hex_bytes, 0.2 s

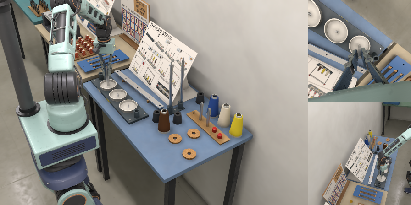R -244 1043 1598, 0 100 0, -99 0 15, 13. Base. Camera 1151, 0 62 79, 100 0 0

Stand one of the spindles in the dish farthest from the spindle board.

8008008007FE8007EAFFF800800800
